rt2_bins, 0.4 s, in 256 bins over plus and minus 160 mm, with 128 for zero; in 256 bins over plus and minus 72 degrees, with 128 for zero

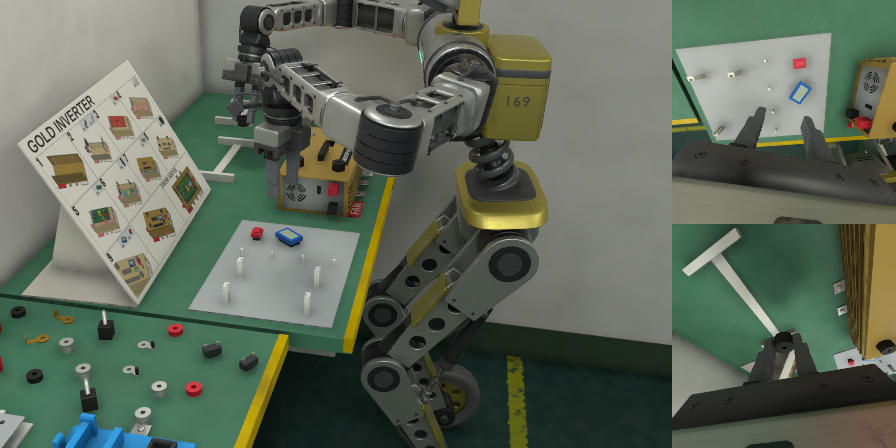R 482 -123 117, 12 30 -94, -93 36 0, 25. L 354 253 137, 0 0 -100, -43 -90 0, 50. Base. Camera 226 1440 710, 2 -88 -48, -100 -4 3

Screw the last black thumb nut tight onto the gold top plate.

0 44 121 142 133 127 167 255 128 128 128 128 128 128 138 128 128 128
